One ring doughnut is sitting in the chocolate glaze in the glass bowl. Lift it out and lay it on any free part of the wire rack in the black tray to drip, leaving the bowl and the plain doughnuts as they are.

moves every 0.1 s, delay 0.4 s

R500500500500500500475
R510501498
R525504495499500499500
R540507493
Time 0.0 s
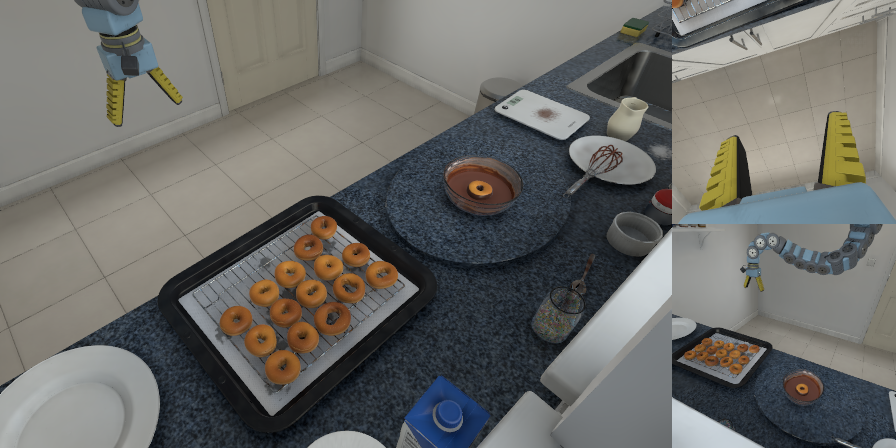C546 R411615435500600500424500435092e432558487

R547508493499500499500
R552508493498500498500e508513504
R553509493498501498500e508516502
R553510494498501498500e511517499
R554509493497501497500
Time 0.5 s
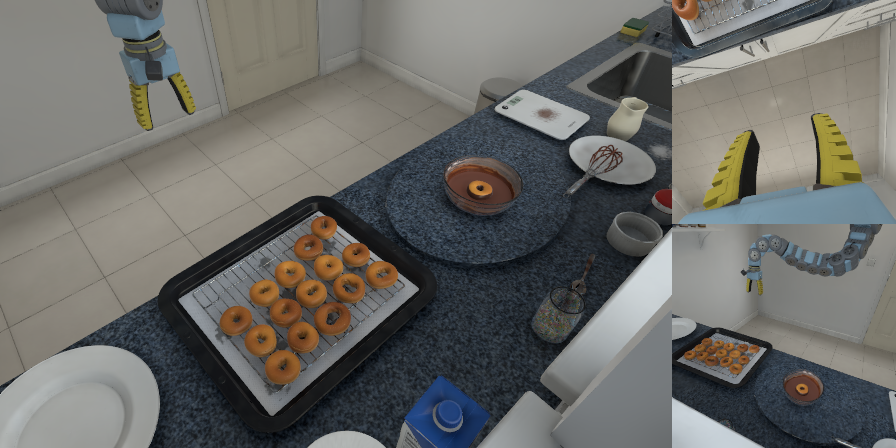C546 R427618432501600499424500435067e437561488

R554508494497501496500
R554508495497500497500
R553509496497500497500
R554510497497501497500
R554508497497501497500
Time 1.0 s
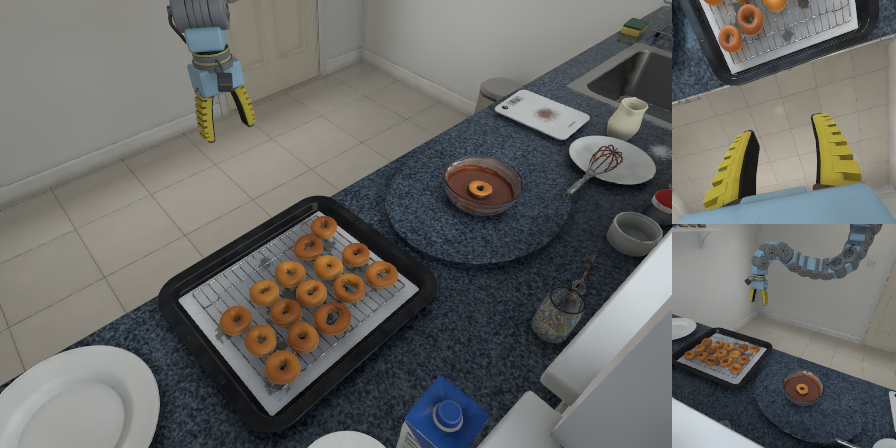C546 R460623429505600493423499436067e445569488

R553508497497500497500
R553508497496500497500e527507500
R553509498496501497500e528506501
R553509500497501497500
R553510501497500497500
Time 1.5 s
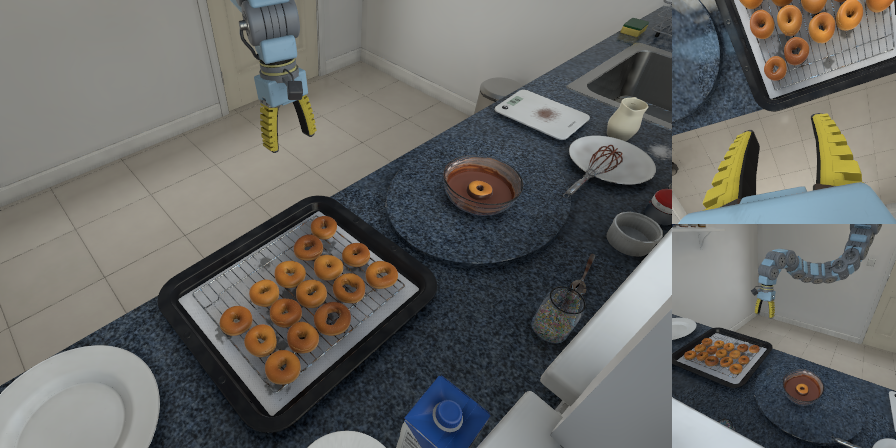C546 R487627428509599489423500436067e459575486

R554510501496500497500
R552509502496501497500
R553509503497501498500
R553509503497500498500
R554508504497500497500
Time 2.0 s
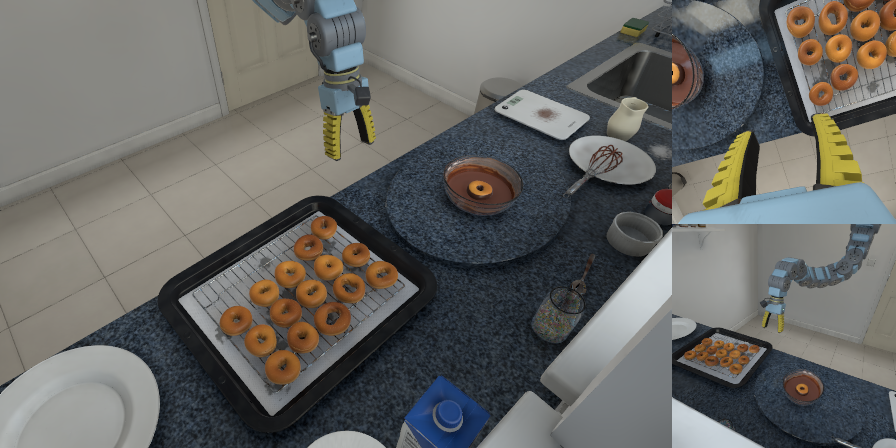C546 R516632428514597483422500437067e477580487

R553508505497501498500
R553508505496501498500
R554508505
R552508506497500498500
R552507506497500498500
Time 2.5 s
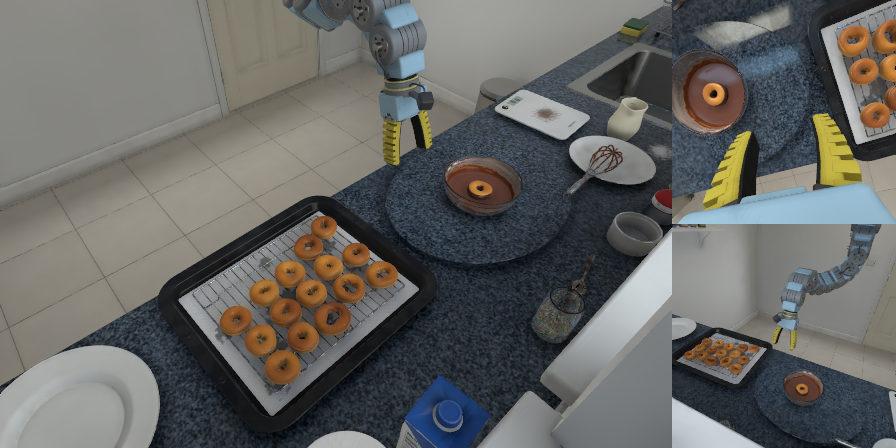C546 R546637431517596478421500438067e499584489

R545509508
R539504505498500499500
R524503503
R510501502
hold
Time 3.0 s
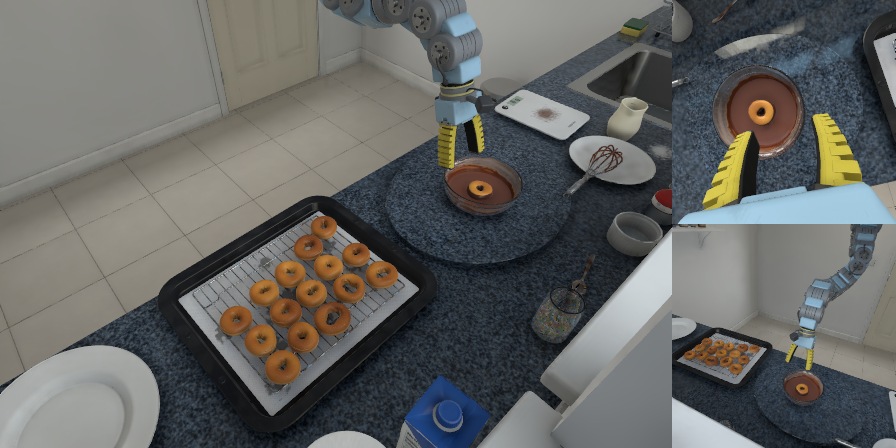C546 R574642435520595475421501438067e523585494

hold
hold
hold
R502513498
R505526497499501499500
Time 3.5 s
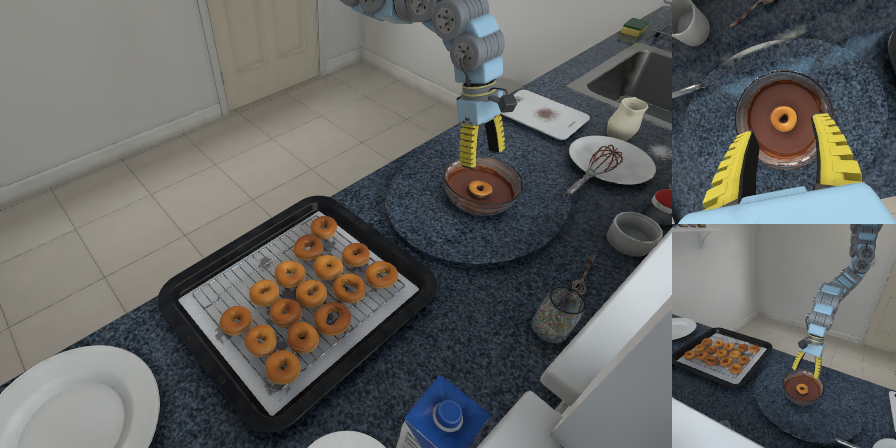C546 R580643436521594473421500439067e529584496

R506533497
R506534495e519501503
R506531495e520498501
R503526497
R501518496
R502514499
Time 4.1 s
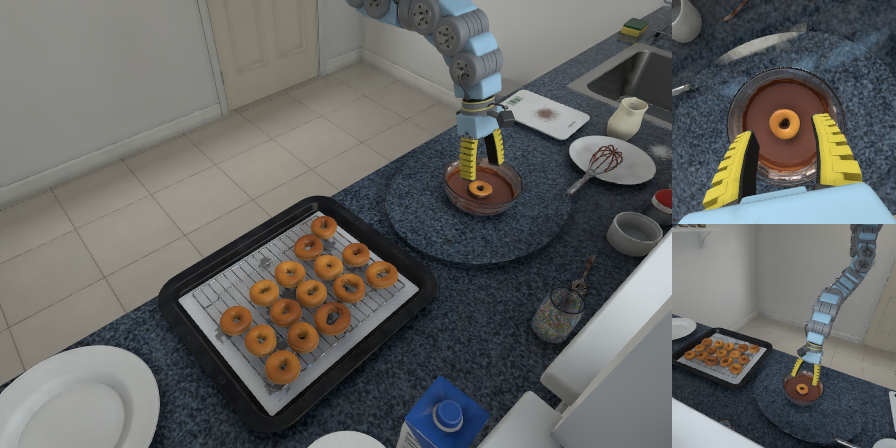C546 R582655434521594473421500439067e536586497

R500507499
R500501499
hold
R501500500500500500479
R500500500
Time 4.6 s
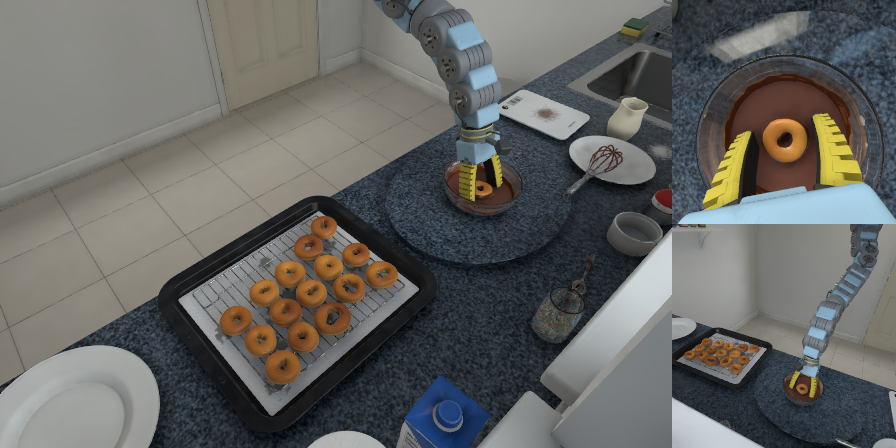C546 R584666433521594473421500439067e541585496

hold
hold
hold
hold
R500493502
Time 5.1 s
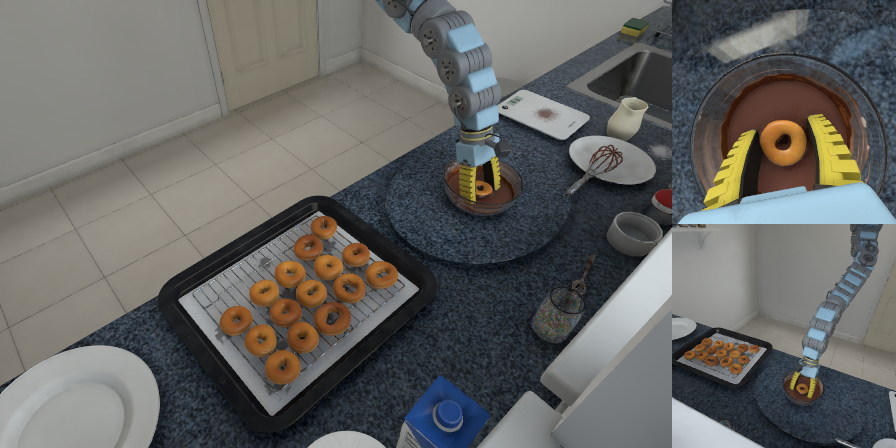C546 R584666433521594472421500439047e542585496

R499485503
R497479503500499501500
R497475503
R497471504
R496469504
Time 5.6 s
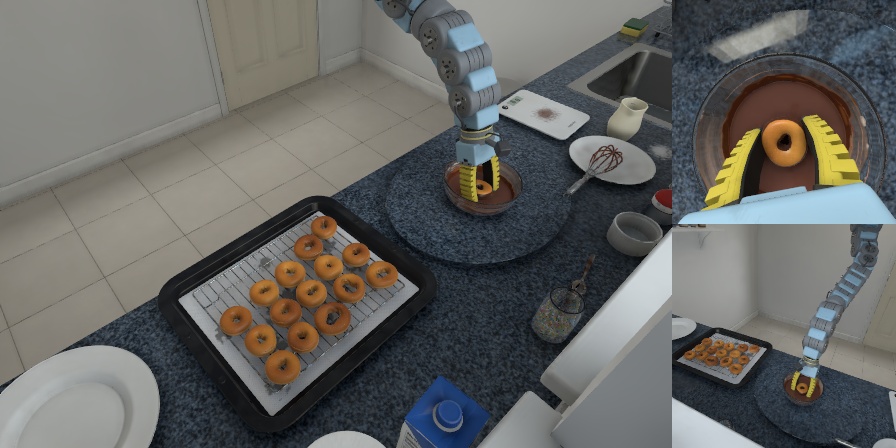C546 R584664434521594473421500439047e539586497

R496472504
R497476502
R498488502
hold
hold
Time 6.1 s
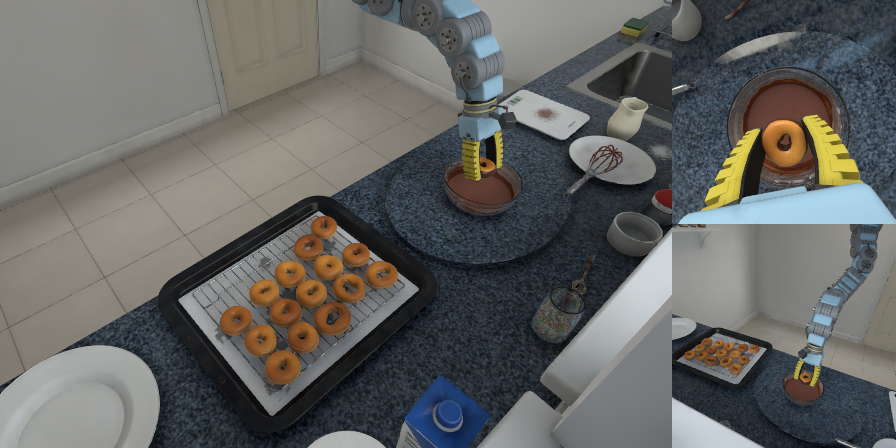C546 R582649436521594472421499439047e531585497

hold
hold
hold
B500496495
B500485483
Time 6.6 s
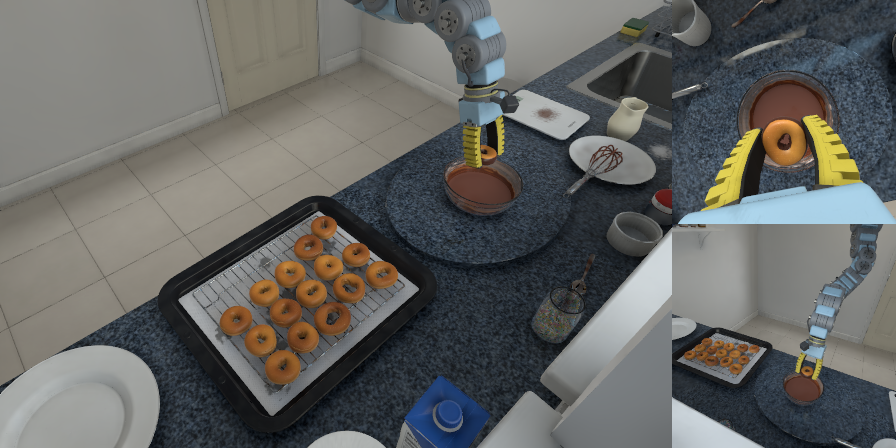C546 R582644436521594473421500439047e530584497

R498499498 B500471467
B501459452
B503449441
B505443435
B508441433
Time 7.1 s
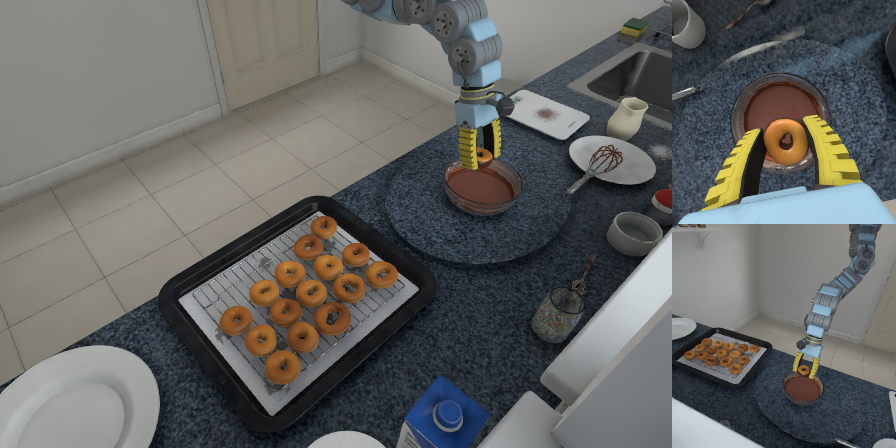C546 R574644430520594472419499441047e521584489

B511444435
B513451442
B512462453
B509474467
R502501502 B505487483
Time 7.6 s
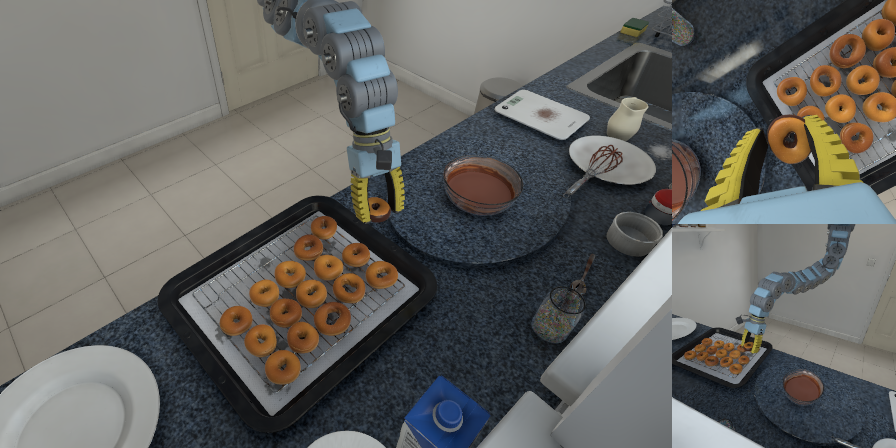C546 R509644386513594468408499462047e471584455

hold
hold
hold
hold
hold
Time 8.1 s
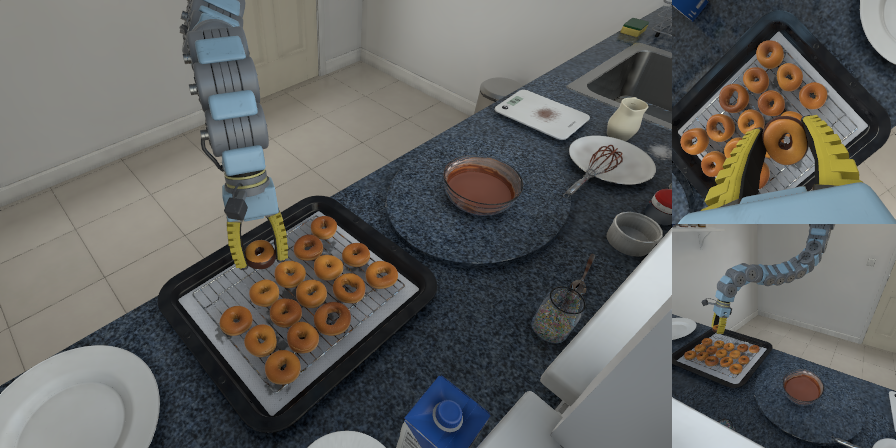C546 R471644366509594467403500474047e448584442

R491505500500498500500
R481510500500496500500
R472514500500494500500
R470516500500491500500
R466519500500489500500
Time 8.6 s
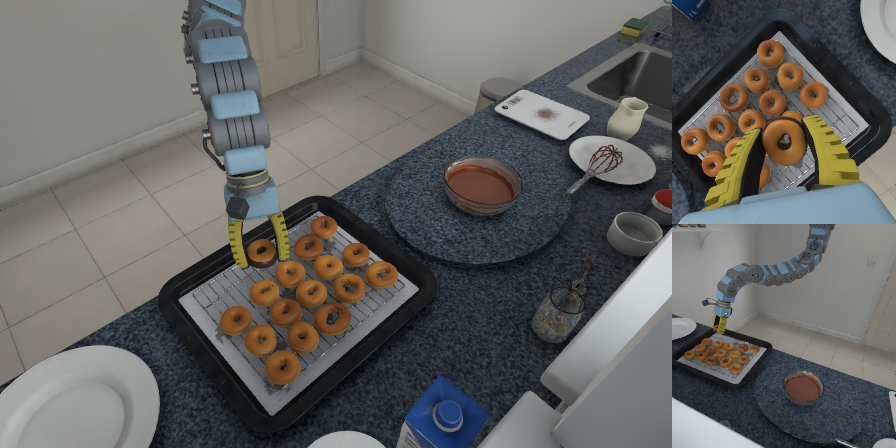C546 R472644367509594467404500474047e448585443

R466520500500489499500
R473524500500490499500
R483527501500493500500
R492527501
R497523500499499500500
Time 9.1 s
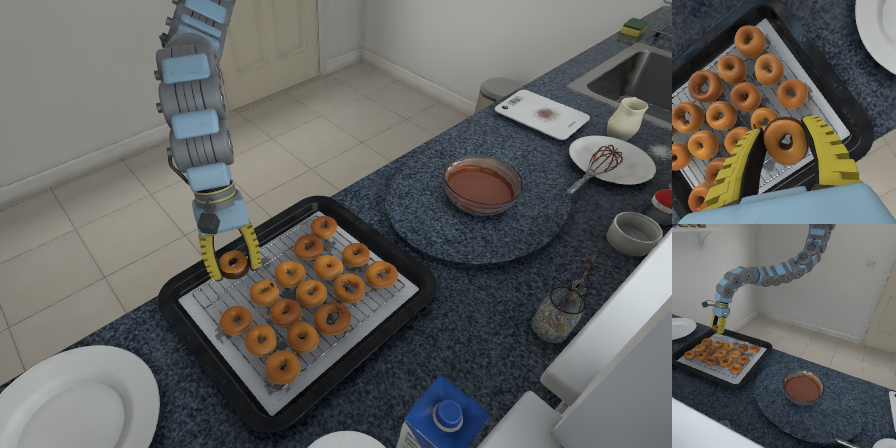C546 R456653367514594469409500459047e434590443

R500518501
R500512500
R501505500
hold
hold
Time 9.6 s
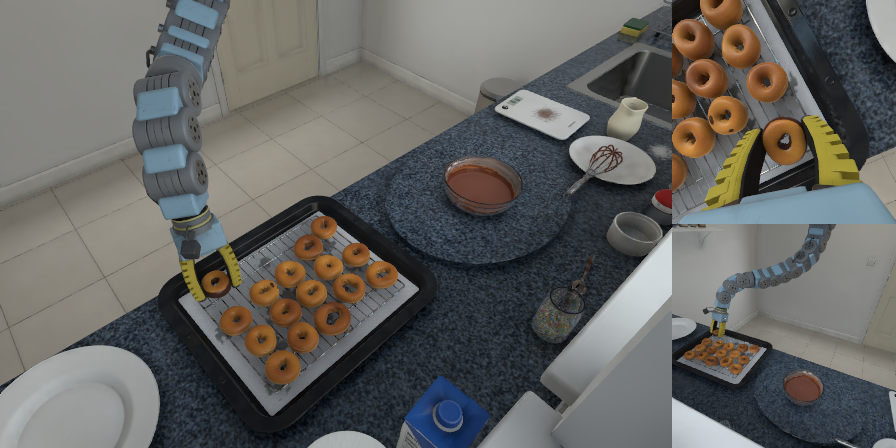C546 R449667367517594470413500451047e433594442

hold
hold
R500501500
hold
hold
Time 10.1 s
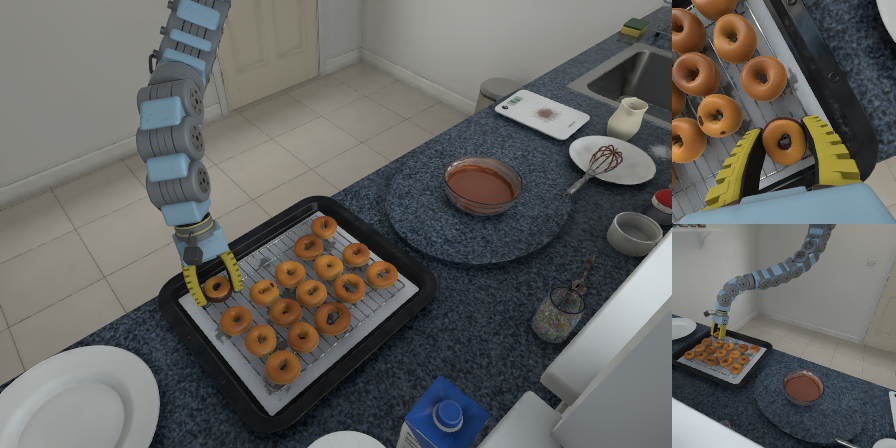C546 R449669367517594470413500451047e433594442

R501501500500500501517
R500499501
R499490502
R498478503500500500533
R498466504
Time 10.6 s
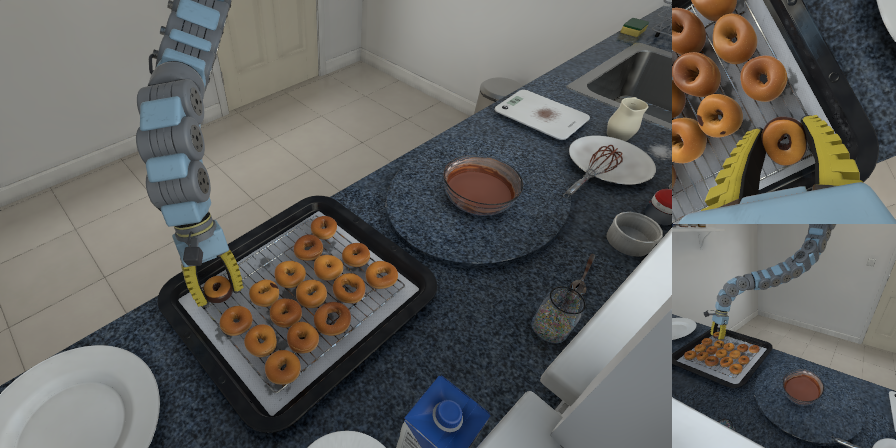C546 R449669367517594470413500451047e434594441

R496460506
R496461505
R498469504
R499483503
hold
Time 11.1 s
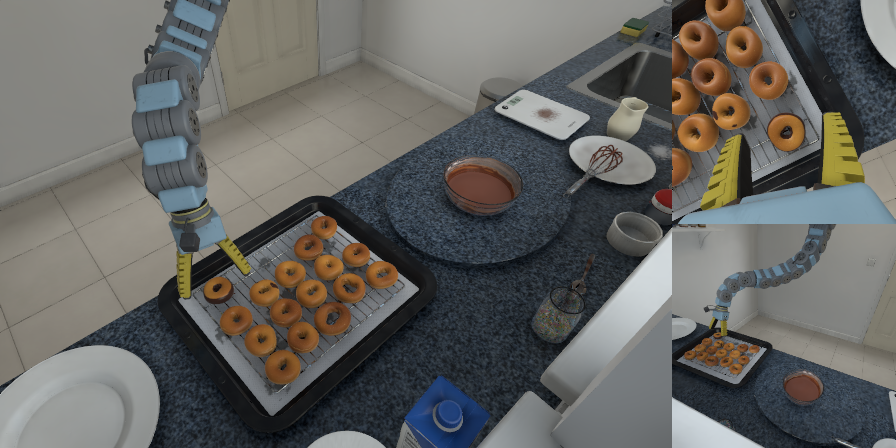C546 R448658369516594470413499451092e427592445

hold
hold
hold
hold
hold
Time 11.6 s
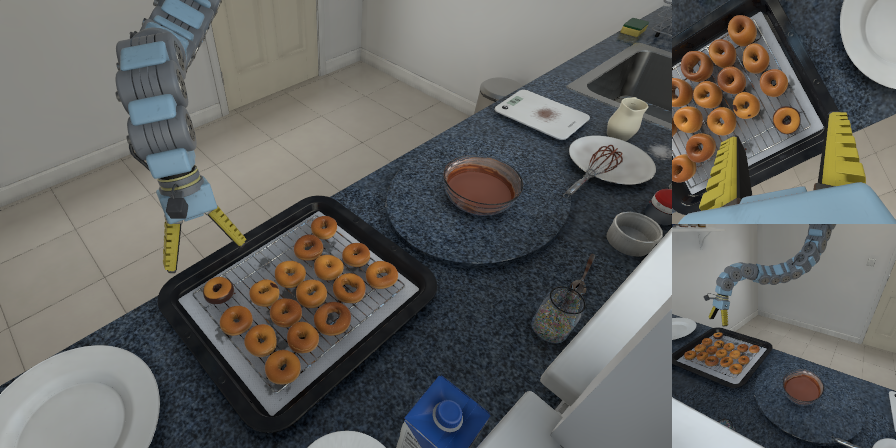C546 R448647370516594470413500451092e424589445

hold
hold
hold
hold
hold
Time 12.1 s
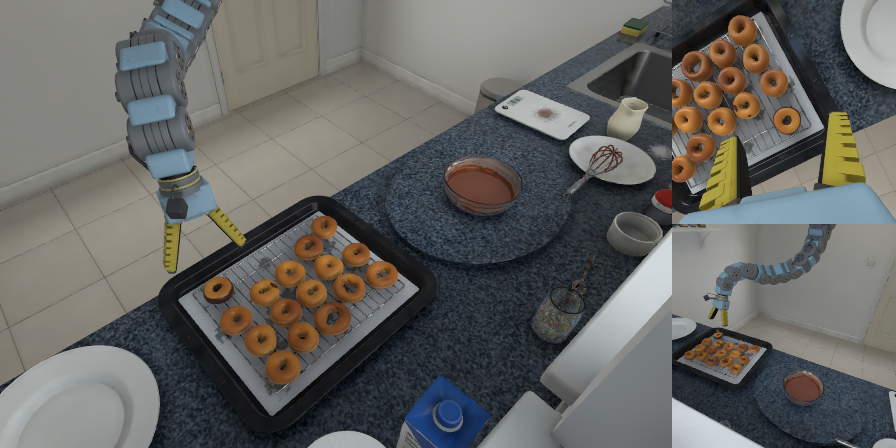C546 R448647370517594470413500451092e424589445

hold
hold
hold
hold
hold
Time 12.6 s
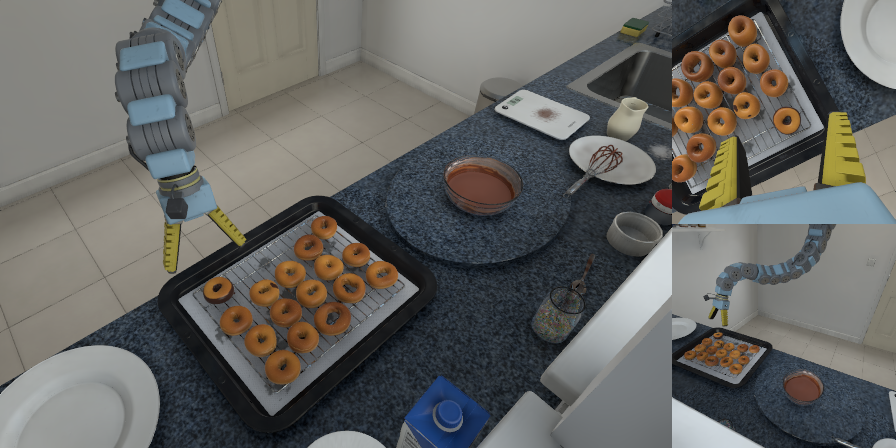C546 R448647370517594470413500451092e424589445

hold
hold
hold
hold
hold
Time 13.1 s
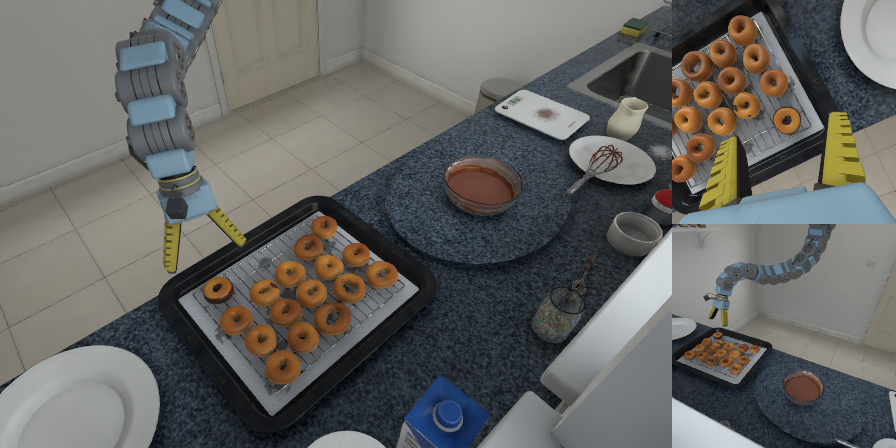C546 R448647370517594470413500451092e424589445

hold
hold
hold
hold
hold
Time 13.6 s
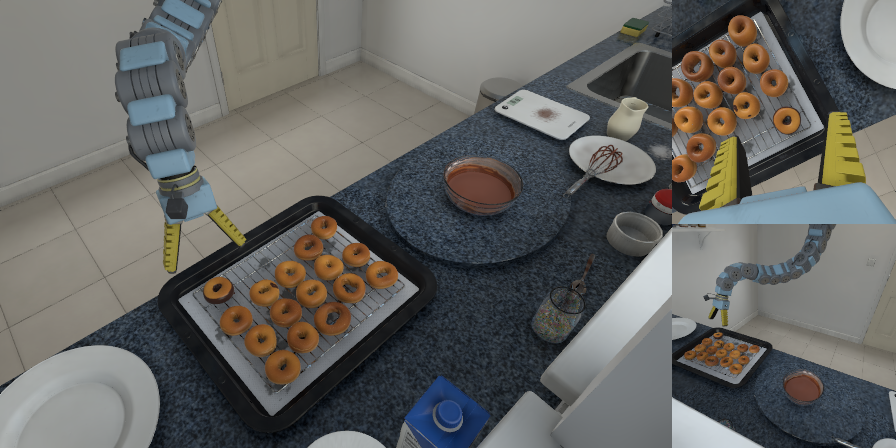C546 R448647370517594470413500451092e424589445

done
